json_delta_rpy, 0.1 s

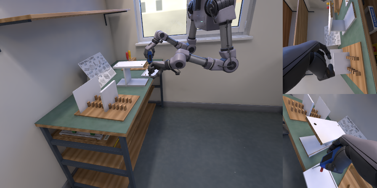R 443 -281 1014, 5 -3 -100, 96 27 4, 34, tips 7 20 123, 22 68 125, 5 71 126, -13 73 122, -31 63 109. L 479 246 1026, 80 20 -57, -38 90 -21, 6, tips 16 -31 108, 22 -62 110, 5 -43 74, -11 -40 66, -27 -38 59. Base. Camera 503 1219 1417, 4 -88 -47, -99 1 -11

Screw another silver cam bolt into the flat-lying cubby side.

{"right": {"position": {"x": 1.2, "y": 0.4, "z": -0.1}, "rotation": {"roll": 0.1, "pitch": 0.0, "yaw": -4.1}, "grip": 0.20}}
